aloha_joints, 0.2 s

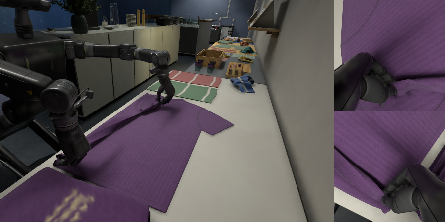R joints -48 142 40 82 120 -68 28, 523 -288 833, -61 0 -79, 79 -1 -61, 0, tips 15 38 125, 22 51 126, 4 50 125, -12 47 122, -28 49 109. L joints 100 28 -84 61 80 -84 33, 639 195 838, -42 1 -91, -91 1 42, 0, tips 14 -36 125, 22 -48 125, 4 -47 125, -12 -47 122, -28 -49 109. Torso joints 170. Base. Camera 949 -618 1249, -28 84 -47, 94 34 5
[1.741, 0.487, -1.467, 1.072, 1.398, -1.474, 0.571, 0.00, 0.014, -0.036, 0.125, 0.022, -0.048, 0.125, 0.004, -0.047, 0.125, -0.012, -0.047, 0.122, -0.028, -0.049, 0.109, -0.846, 2.478, 0.696, 1.436, 2.101, -1.178, 0.480, 0.00, 0.015, 0.038, 0.125, 0.022, 0.051, 0.126, 0.004, 0.050, 0.125, -0.012, 0.047, 0.122, -0.028, 0.049, 0.109, 0.170, 0.000, 0.000, 0.000]

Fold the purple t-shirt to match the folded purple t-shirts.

[1.731, 0.471, -1.468, 1.037, 1.392, -1.460, 0.554, 0.00, 0.019, -0.073, 0.106, 0.018, -0.028, 0.115, 0.005, -0.037, 0.119, -0.012, -0.047, 0.122, -0.028, -0.048, 0.109, -0.861, 2.488, 0.702, 1.408, 2.107, -1.181, 0.467, 0.00, 0.020, 0.075, 0.105, 0.018, 0.029, 0.116, 0.005, 0.040, 0.120, -0.012, 0.047, 0.122, -0.028, 0.049, 0.109, 0.170, 0.000, 0.000, 0.000]
